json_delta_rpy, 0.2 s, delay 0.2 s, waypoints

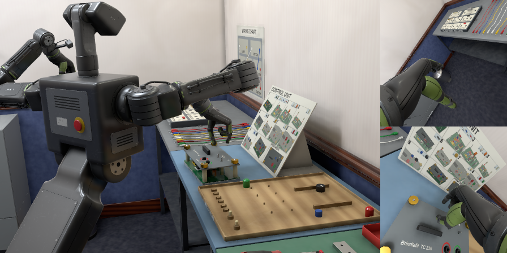R 493 -151 108, 0 0 -100, 74 -67 1, 21, tips 15 22 124, 15 72 125, 7 43 74, -10 40 66, -21 39 60. L 300 501 321, -1 0 -100, -94 -35 1, 96, tips 15 12 123, 21 -106 124, 4 -106 125, -13 -107 122, -28 -104 102. Base. Camera -821 -1066 579, 75 61 -25, 62 -78 -5

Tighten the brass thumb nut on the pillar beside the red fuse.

{"right": {"position": {"x": 43.2, "y": 55.8, "z": -0.1}, "rotation": {"roll": 0.0, "pitch": -0.1, "yaw": 17.3}, "grip": 0.23, "thumb": {"thumb_x": 0.1, "thumb_y": 0.1, "thumb_z": 0.0}, "index": {"index_x": 0.0, "index_y": -0.1, "index_z": 0.0}, "middle": {"middle_x": 0.0, "middle_y": 0.1, "middle_z": 0.2}, "ring": {"ring_x": -0.1, "ring_y": -0.1, "ring_z": 0.0}, "little": {"little_x": -0.4, "little_y": 0.1, "little_z": -0.6}}, "left": {"position": {"x": -0.5, "y": -0.2, "z": 0.3}, "rotation": {"roll": 0.0, "pitch": -0.1, "yaw": 0.0}}, "base": {"forward": 0.1, "left": 0.0, "turn_left": 0.0}}
